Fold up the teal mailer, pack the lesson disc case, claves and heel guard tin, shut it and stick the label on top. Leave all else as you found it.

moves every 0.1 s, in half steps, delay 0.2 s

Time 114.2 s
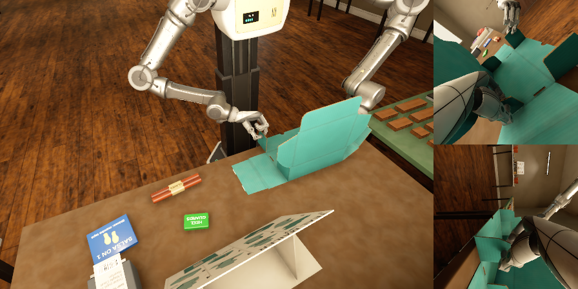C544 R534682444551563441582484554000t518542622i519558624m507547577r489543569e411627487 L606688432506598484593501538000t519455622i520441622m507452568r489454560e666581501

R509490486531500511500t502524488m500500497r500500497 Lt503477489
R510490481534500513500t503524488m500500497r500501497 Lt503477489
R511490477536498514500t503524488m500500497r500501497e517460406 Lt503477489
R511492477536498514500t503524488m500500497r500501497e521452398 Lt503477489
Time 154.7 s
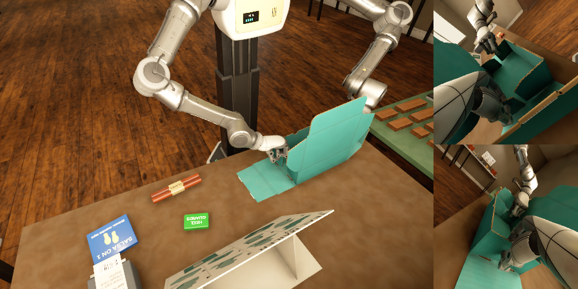C544 R548687416532595493593471523000t518542622i520557624m507549568r489546560e442594426 L609687431508598484590500544000t519457621i520443622m507452568r489453560e667599517

R503506495510500506500e559460472 Lt502478490
R503504495507500504500 Lt502478490
Lt502478490
R502504500 Lt502478490
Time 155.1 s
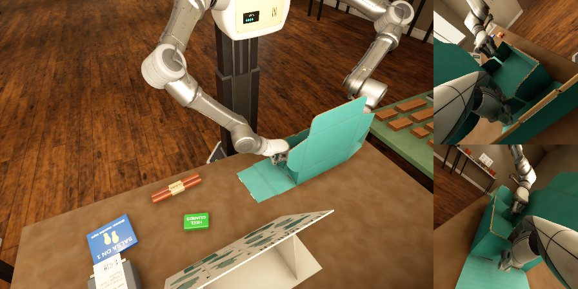C544 R549689415526596504594474520000t518542622i520557624m507549568r489546560e457581417 L609687431508598484590500544000t519457621i520443622m507452568r489453560e667598517

Lt502478490
Lt502478490
R500500502500500500500 Lt502478490
Lt502478490
Lt502478490
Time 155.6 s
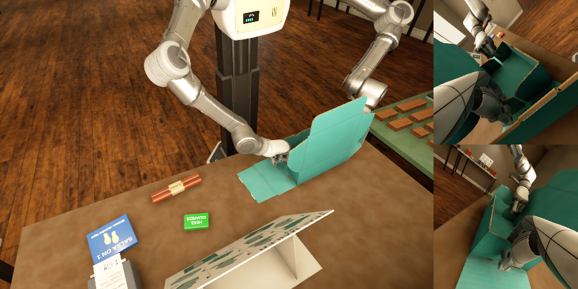C544 R549689414525597504595474520000t518541622i520557624m507549568r489546560e458580416 L609687431508598484590500544000t519457621i520443622m507452568r489453560e667598517

Lt502478490
R500498502500500500500 Lt502478490
Lt502478490
Lt502478490
Lt502478490
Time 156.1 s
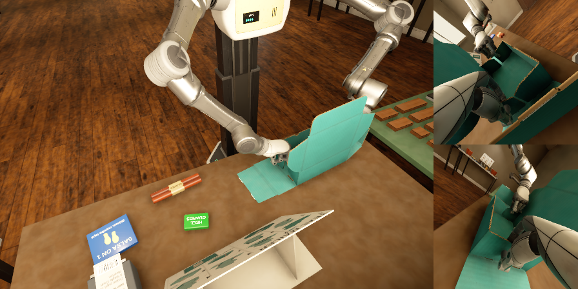C544 R549689414524597504595475521000t518541622i520556624m507549568r489546560e458580416 L610687431508598484590500544000t519457621i520443622m507452568r489453560e667598517

R502502501t503514494i503488493 Lt502478490
R502504501504502499500t501504498i501496498 Lt502478490
R504506501508502500500t500499500i500501500 Lt502478490
R504506499509502502500 Lt502478490
R502506500507500503500i500501500 Lt502478490
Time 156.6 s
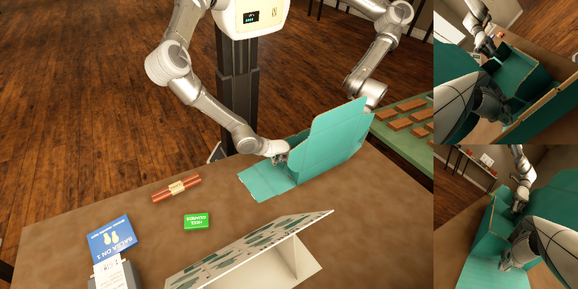C544 R549689414525597506595475520000t518540622i520557624m507549568r489546560e460579415 L609687431508598484590500544000t519457621i520443622m507452568r489453560e667598517

R500502500507500503500t500499500i500501500 Lt502478490
R500502500507500503500t500497500i500503500 Lt502478490
Lt502478490
Lt502478490
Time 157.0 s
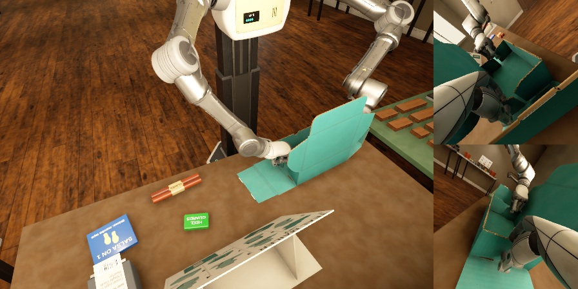C544 R550690414523597511595475519000t518539622i520559624m507549568r489546560e466576414 L609687431507598484590500544000t519457621i520443622m507452568r489453560e667598517

Rt500501500 Lt502478490
Lt502478490
Rt500502500 Lt502478490
Lt502478490
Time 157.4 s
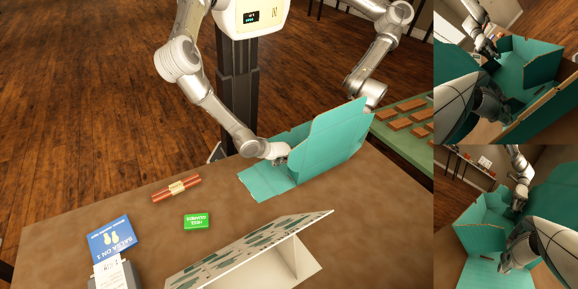C544 R550690414523597512595476519002t517537622i519561624m507549568r489546560e466576414 L609687431507598484590500544000t519457621i520443622m507452568r489453560e667598517

Lt502478490
Lt502478490
Rt500499500i500501500 Lt502478490
Rt499496500i499506500m500499505r500498505 Lt502478490
Rt499492500i499510500m500499506 Lt502478490
Rt498490500i498512500m500500506r500498506 Lt502478490
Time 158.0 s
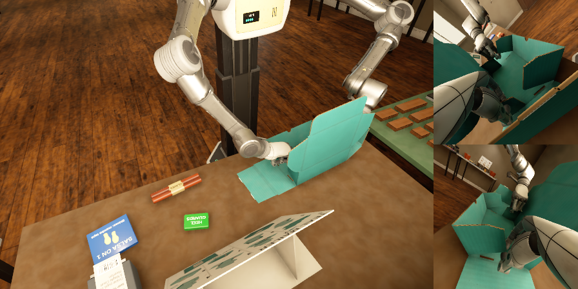C544 R550690414523597511595476519002t518538622i519562624m507549569r489546561e466576414 L609687431507598484590500544000t519457621i520443622m507452568r489453560e667598517

Rt498489500i498511500m500500506r500499506 Lt502478490
Rm500499506r500499506 Lt502478490
Rt499495500 Lt502478490
Rm500499503 Lt502478490
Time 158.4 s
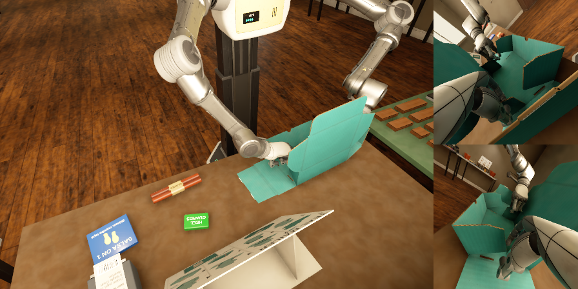C544 R550690414523597511595476519020t516526622i517576624m507548577r489543569e466576414 L609687431507598484590500544000t519457621i520443622m507452568r489453560e667598517

Lt502478490
R498498500 Lt502478490
R496496499 Lt502478490
R494494499 Lt502478490
R494492499 Lt502478490
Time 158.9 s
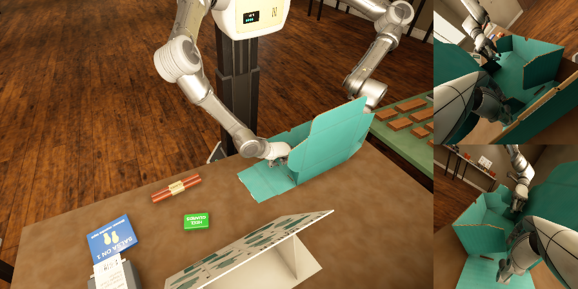C544 R549690414523597511595476519022t515524622i517577624m507547580r489543571e466576414 L609687431507598484590500544000t519457621i520443622m507452568r489453560e667598517

R494486499 Lt502478490
R494476499 Lt502478490
R496454499 Lt502478490
R496434501 Lt502478490
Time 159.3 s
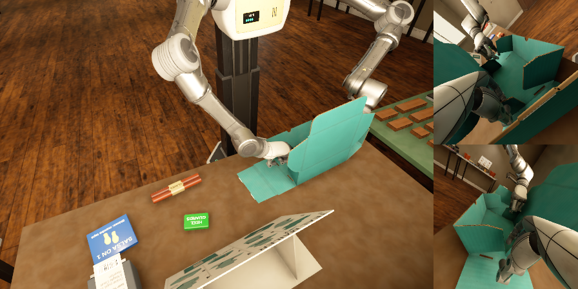C544 R548687413523597511595476519022t515524622i517577624m507547580r489543571e464573413 L609687431507598484590500544000t519457621i520443622m507452568r489453560e667598517

R495424505 Lt502478490
R492424510e485434497 Lt502478490
R492426516 Lt502478490
R492434518 Lt502478490
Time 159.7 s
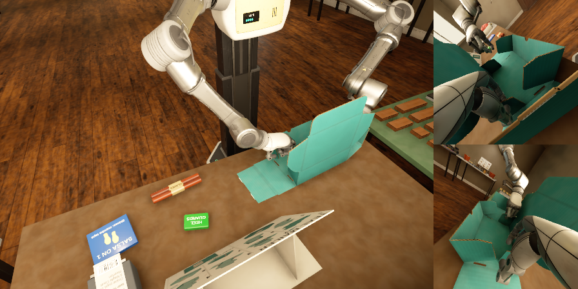C544 R547674414523597511595476519022t515524622i517577624m507547580r489543571e458561413 L609687431507598484590500544000t519457621i520443622m507452568r489453560e667598517

R493462514 Lt502478490
Lt502478490
Lt502478490
R502500501 Lt502478490
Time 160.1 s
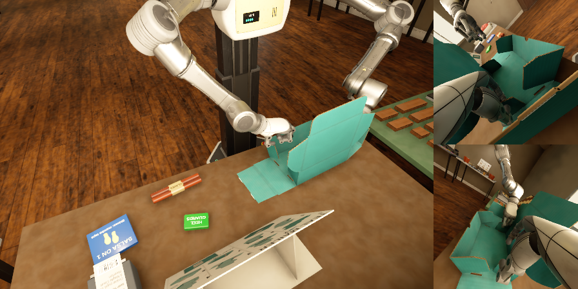C544 R545663416523597511595476519022t515524622i517577624m507547580r489543571e454555414 L609687431508598484590500544000t519457621i520443622m507452568r489453560e667598517

Lt502478490
Lt502478490
R500500502 Lt502478490
R506504499498500500500 Lt502478490
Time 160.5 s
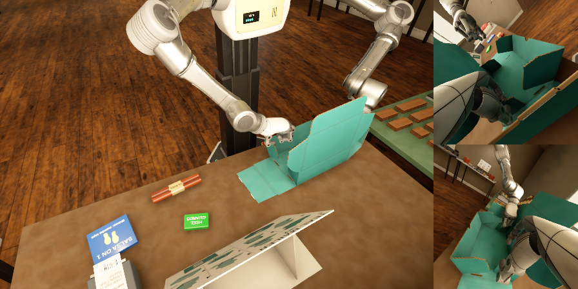C544 R545663416523597511595476519022t515524622i517577624m507547580r489543571e454554414 L609687431507598484590500544000t519457621i520443622m507452568r489453560e667598517

R513508493494502501500 Lt502478490
R520512489492504502500e500532500 Lt502478490
R522516489490504502500e493538504 Lt502478490
R522518491491502504500 Lt502478490
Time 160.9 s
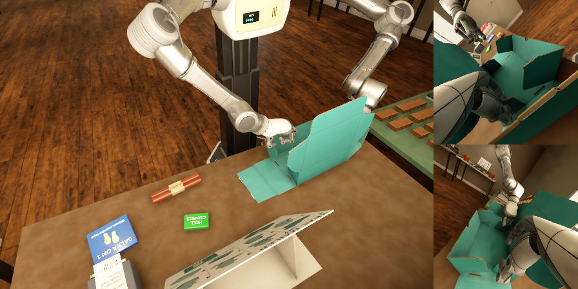C544 R548665415522597508596477518022t515524622i517577624m507547580r489543571e454558414 L609687431508598484590500544000t519457621i520443622m507452568r489453560e667598517

R517518492492502508500e480562511 Lt502478490
R512514497496500509500e471572517 Lt502478490
R501508506500496508500e466574522 Lt502478490
R494500516503490505500e467570526 Lt502478490
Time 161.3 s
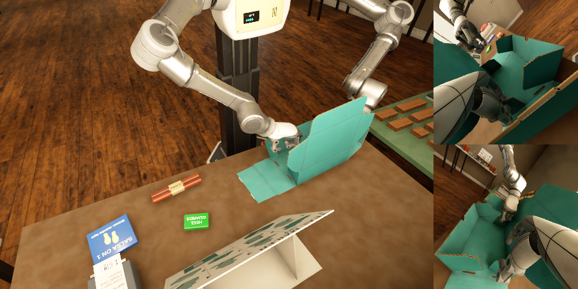C544 R551669413517599503597483518022t515524622i517577624m507547580r489543571e450570416 L609687431507598484590500544000t519457621i520443622m507452568r489453560e667598517

R487494522509484502500e468566528 Lt502478490
R484486526512482499500e470562530 Lt502478490
R482480527511480495500e472556529 Lt502478490
R479476525511480493500e474546529 Lt502478490
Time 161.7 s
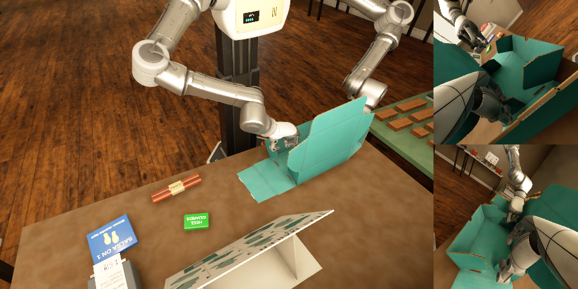C544 R549668417514598510595483527022t515524622i517577624m507547580r489543571e442584422 L609687431507598484590500544000t519457621i520443622m507452568r489453560e667598517

R481476523510482491500e479540525 Lt502478490
R484480518508486492500e486528518 Lt502478490
R490488511505492495500e494518510 Lt502478490
R497494505503496497500 Lt502478490
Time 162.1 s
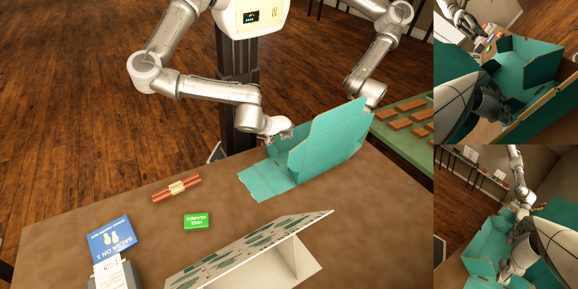C544 R545663422518597518589476538022t515524622i517577624m507547580r489543571e437592428 L609687431508598484590500544000t519457621i520443622m507452568r489453560e667598517

Lt502478490
R500500502 Lt502478490
Lt502478490
Lt502478490
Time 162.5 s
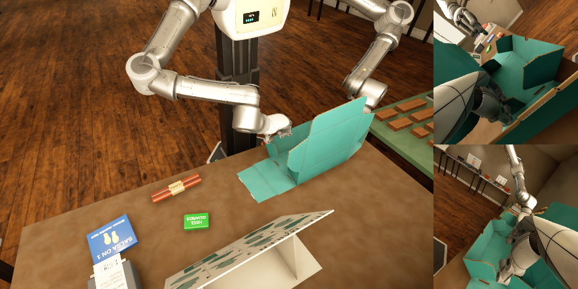C544 R544662422519596520588474539022t515524622i517577624m507547580r489543571e436593428 L609687431508598484590500544000t519457621i520443622m507452568r489453560e667598517

R498516500 Lt502478490
R496542499500500502500 Lt502478490
R496558499 Lt502478490
R496556499 Lt502478490
R496548501 Lt502478490
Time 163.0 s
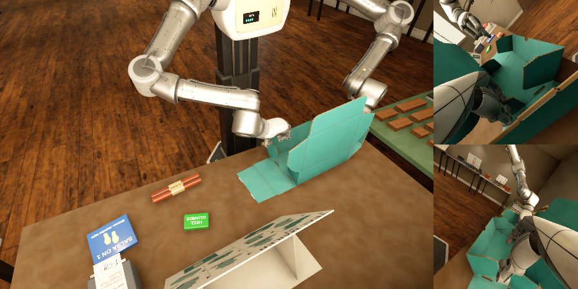C544 R544670422518596521589475539022t515524622i517577624m507547580r489543571e438597430 L609687431508598484590500544000t519457621i520443622m507452568r489453560e667598517

R498540500 Lt502478490
R500534500 Lt502478490
R500526500 Lt502478490
R500514502 Lt502478490
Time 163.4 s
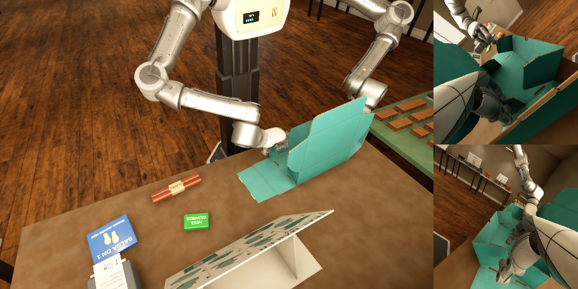C544 R543679422519596521589475539022t515524622i517577624m507547580r489543571e440603432 L609687431508598484590500544000t519457621i520443622m507452568r489453560e667598517

R500506502 Lt502478490
Lt502478490
Lt502478490
Lt502478490
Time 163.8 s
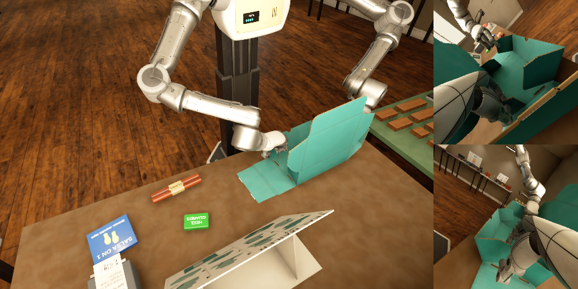C544 R543681422518596520589475539022t515524622i517577624m507547580r489543571e440604432 L609687431508598484590500544000t519457621i520443622m507452568r489453560e667598517

Lt502478490
Lt502478490
R502498500 Lt502478490
Lt502478490
Lt502478490
Lt502478490
Lt502478490
Rt500503500i500497500 Lt502478490
Rt501505500i501494500 Lt502478490
Rt501505500 Lt502478490
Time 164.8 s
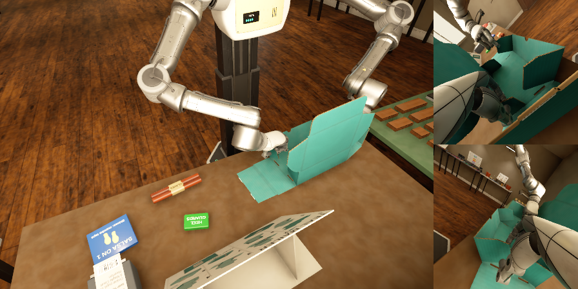C544 R543681422518596520589475539022t515524622i517577624m507547580r489543571e441604432 L609687431508598484590500544000t519457621i520443622m507452568r489453560e667598517

Rt501505500i501494500 Lt502478490
Rt501505500i501494500 Lt502478490
Rt501505500i501494500 Lt502478490
Rt501505500i501494500 Lt502478490
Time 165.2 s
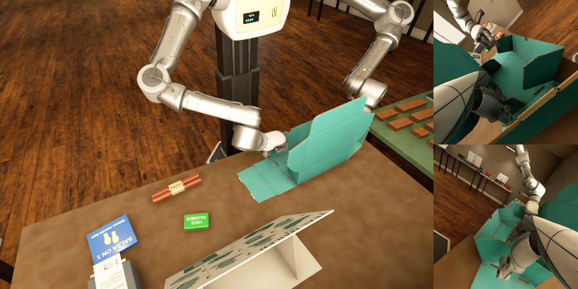C544 R543681422518596520589475539012t516530622i518569624m507547580r489543571e441604432 L609687431508598484590500544000t519457621i520443622m507452568r489453560e667598517

Rt501505500i500494500 Lt502478490
Rt501505500i500494500 Lt502478490
Rt501505500i500494500 Lt502478490
Rt501505500i501494499 Lt502478490
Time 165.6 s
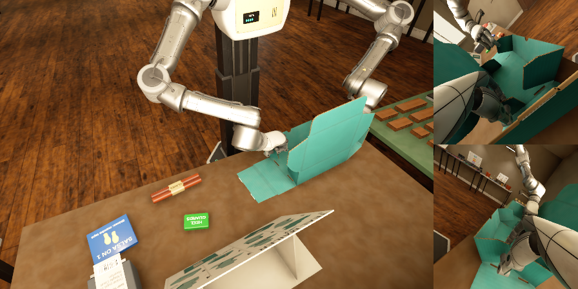C544 R543681422518596520589475539002t517536622i519562624m507547580r489543571e441604432 L609687431508598484590500544000t519457621i520443622m507452568r489453560e667598517

Rt501505500i501495499 Lt502478490
Rt501505500 Lt502478490
R505502497500502500500t500501499 Lt502478490
R510504491498504500500t500504498i500495497m500500498r500501499 Lt502478490
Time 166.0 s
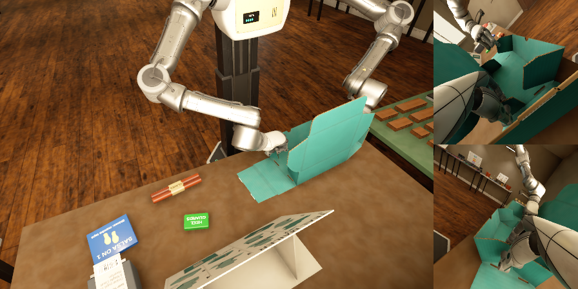C544 R543681422518596520589475539000t518541623i520558624m507547580r489543571e441604432 L609687431508598484590500544000t519457621i520443622m507452568r489453560e667598517

R513508487498506500500t500506497i501492496m500500496r500500497e513500495 Lt502478490
R512510483498510500500t501508497 Lt502478490
R512512483496512499500t501508497m500500496r500500497 Lt502478490
R513514485494514499500t501508497m500500497r500500497 Lt502478490
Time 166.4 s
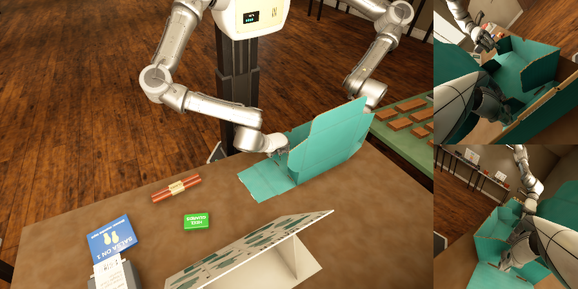C544 R546683419519596519591475535000t518541622i519557624m507547577r489543568e443605431 L609687431507598484590500544000t519457621i520443622m507452568r489453560e667598517

R511516487494514499500t501508497m500500497r500500497 Lt502478490
R512516489495514497500t500508497m500500497r500500497 Lt502478490
R512516491495514497500 Lt502478490
R510514491493514497500t501508498i502492496m500500497r500501497 Lt502478490
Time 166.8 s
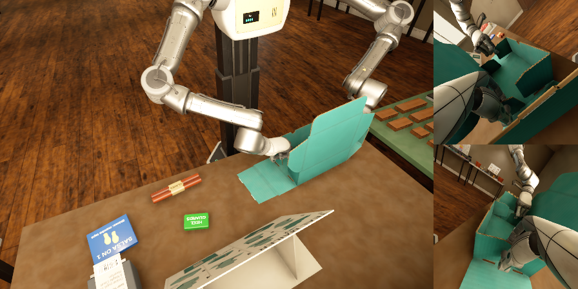C544 R548686415521597513593476526000t518541622i519557624m507547573r489543565e443606432 L609687431508598484590500544000t519457621i520443622m507452568r489453560e667598517

R509512494495510497500 Lt502478490
R505512497495506497500t500508497m500500497r500501498 Lt502478490
R502512500 Lt502478490
R500512502t501507497m500501498r500501499 Lt502478490
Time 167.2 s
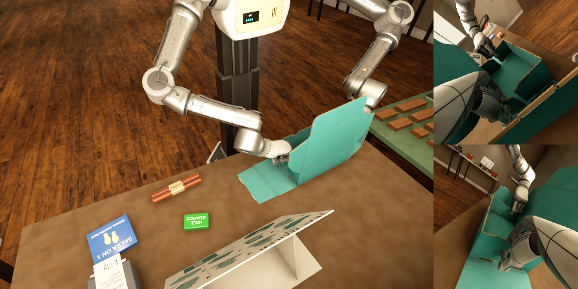C544 R550689414524597508595475521000t518541622i521557624m507547570r489544562e443608433 L609687431508598484590500544000t519457621i520443622m507452568r489453560e667598517

R499512502 Lt502478490
R499512502 Lt502478490
R499514504t501507499m500501499r500502499 Lt502478490
R499516504 Lt502478490
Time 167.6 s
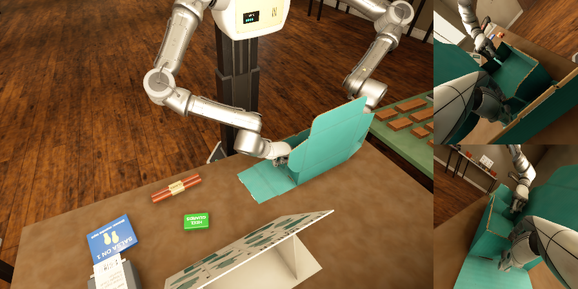C544 R550690413524597508595475520000t518541621i521558624m507548568r489545561e443609434 L609687431508598484590500544000t519457621i520443622m507452568r489453560e667598517

R499516504 Lt502478490
R499516502 Lt502478490
Lt502478490
Lt502478490
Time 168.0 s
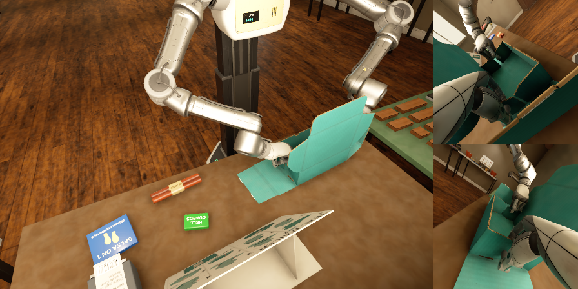C544 R550691413525597507595474520000t518541622i521557624m507549568r489547560e444609434 L609687431508598484590500544000t519457621i520443622m507452568r489453560e667598517

Lt502478490
Lt502478490
Rt501511496i501490494m500500501r500499501 Lt502484494i503515492
R499512502503500503500t502517493i502484490 L499510504t501495498i501505498
R499508502505500505500t502519492i503482489 L499504504t500501500i500499500
R499506502t502519492 L499498504
R499502502505502503500t502520491m500500499r500500499 L499488504t500501500i500499500
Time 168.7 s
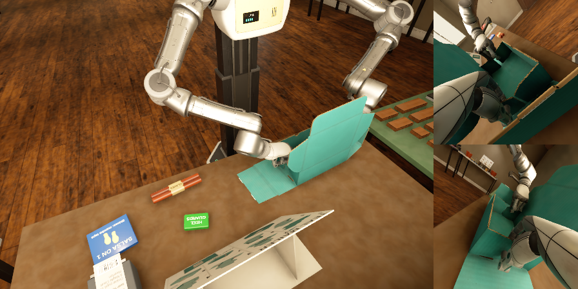C544 R550691413524597508595475521000t518541622i520556623m507549569r489546561e444609434 L609687431508598484590500543000t519457621i520442622m507452568r489453560e667598516

R499500502507502503500t502520491 L499476502t500501500
R499498504t502520491 L499462504502500501500t500504500i500497500
R499498504504500501500t502520491 L496440511511494510500t499509500i499491500m500501504r500502503
Rt502520491 L496418517517490521500t498512501i498488501m500502507r500503507
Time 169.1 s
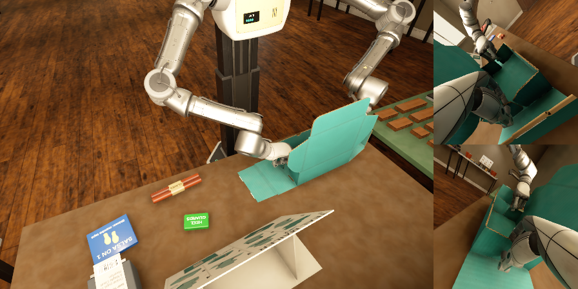C544 R550690413523597510595476520000t518541622i520555623m507549568r489546560e444609433 L609683432507599485590500543000t518459621i520440623m507452568r489453560e669596517

Rt502520491 L507408529513488528500t498513501i498487501m500501509r500503507
Rt502520491 L521410538504488532500t498512501i498489501r500501506
Rt502520491 L536424547493488532500t498512501i498489500m499500505r500500504
Rt502520491 L548446548485490532500i499492500m499500503r500500503
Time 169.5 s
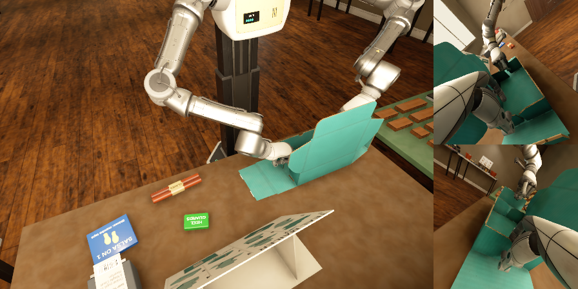C544 R550690413522597511595476520000t518541622i520556623m507549568r489546560e444609433 L610665437490599492585513551018t516474622i517425624m507453576r489457568e676584524

Rt502520491 L561478547483492531500m500500503r500500502
Rt502520491 L568502543482492529500
Rt502520491 L568516537482492529500
Rt502520491 L563522532482494527500
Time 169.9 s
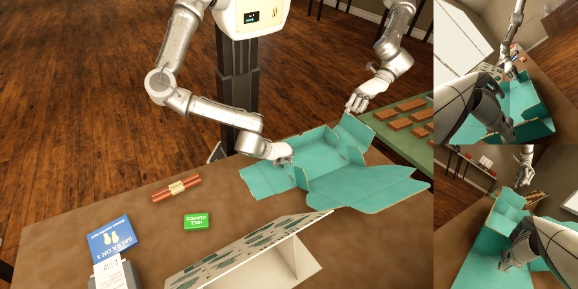C544 R550690414522597511595476519000t518541622i520556623m507549568r489546560e444609433 L620658445473594480578534553030t514482623i516418624m507453580r489457571e680582539

Rt502520491 L550520527485494522500
Rt502520491 L536516522489496515500
Rt502520491 L519510512496498507500e490522511
Rt501520491 Le499502496
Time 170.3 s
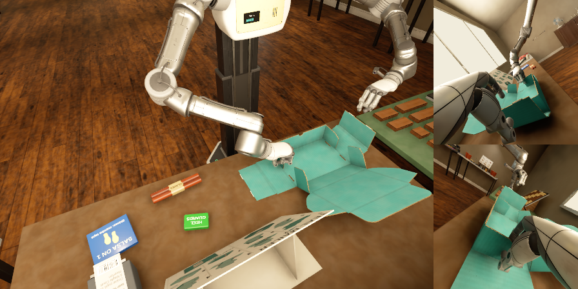C544 R550690414522597511595476519000t518541622i520556623m507549568r489546560e444609433 L632662452458584467567554551031t514482623i516417624m507453580r489456571e675597558

Rt501520491 L498500500
Rt501520491
Rt501520491
Rt501520491
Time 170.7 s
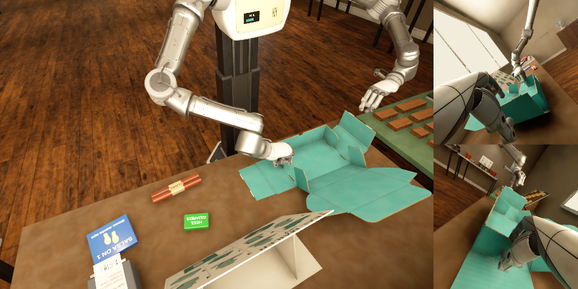C544 R550690414522597511595476519000t518541622i520556623m507549568r489546560e444609433 L633662452457584466567554551031t514482623i516417624m507453580r489456571e675597558

Rt501520491 L499498502
Rt501520491
Rt501520491
Rt501520491
Rt501520491
Rt501520491
R499502502495500497500t501517492i503486492 L492490492504504493500t501496500i501503500
R499502502486498495500t500515493i502488493e497502503 L484476475510512483500t501495500i501505500
R497504503482496492500t500514494i502489494 L479466462515518476500i500504500
R496506501479494491500t500513495i501490495 L478464458516518474500
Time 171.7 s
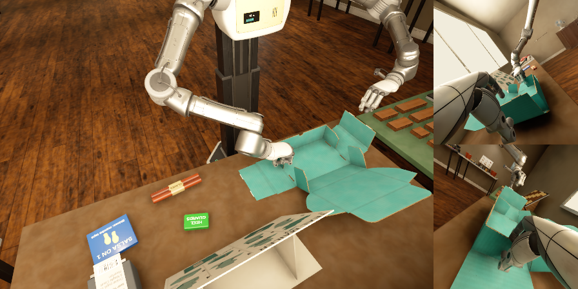C544 R550690414523597509595476520000t518541622i520556623m507549568r489546560e444608433 L632661451459586469569551551028t515480623i517419624m507453580r489456571e677593553

R497508503479494491500t500511496i498491495 L477470454516516474500i500501500
R497506503480496492500t500511496 L471478447514516472500
R497508503480496492500t500510496 L464492437511514469500t499502500i500503499m500500499
R496510501479494491500t500510496 L460506425509510467500t500499500i500500499m499500500
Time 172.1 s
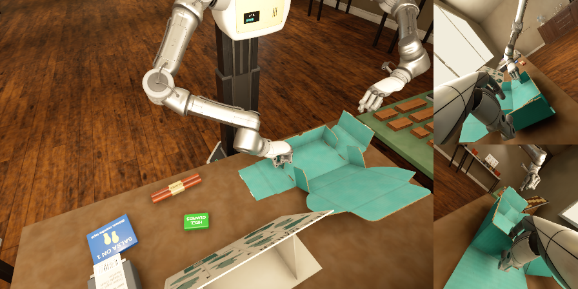C544 R551691413528596496593474528000t518542622i520556624m507549567r489546560e441610436 L629655442473595485583531546023t515477623i517422624m507453580r489456571e679584536

R496512501479494491500t500510496 L458518419507508470500t500499499i500499500e465492389
R497514503480496492500t500510496 L460526419506508472500
R497514503484496494500t500510496i502491495 L472536424503506477500
R495514505491498496500t501509497 L484548432501504485500m501500500
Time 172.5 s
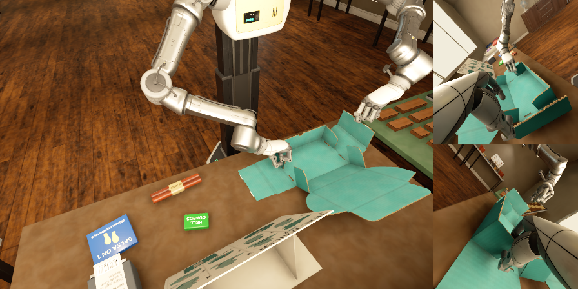C544 R551691413533593485590473534000t518542622i520556624m507550567r489546560e439611437 L623657428491599493591511541023t515477623i517423623m506453580r489456571e674582519

Rt501509497 L495556446
L501560461
L501558479
L500552492
